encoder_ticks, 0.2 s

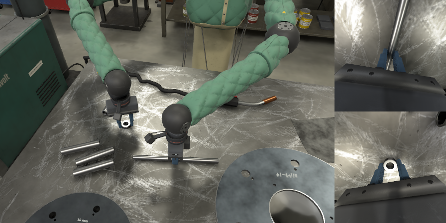R joints 88 40 -99 82 90 -79 17, 909 -264 15, 0 0 -100, 43 -90 0, 35. L joints 85 6 -94 47 -91 83 -39, 1022 -41 15, 0 0 -100, -99 -17 0, 17. Torso joints 691. Camera 1495 46 773, -66 -16 -73, -22 97 -1
3055,2506,921,2986,3067,1144,2241,35,3017,2116,981,2584,1012,2988,1603,17,691

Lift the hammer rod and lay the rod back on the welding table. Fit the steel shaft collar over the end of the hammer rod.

3063,2510,927,2992,3071,1132,2243,25,3019,2118,982,2587,1013,2989,1603,0,691
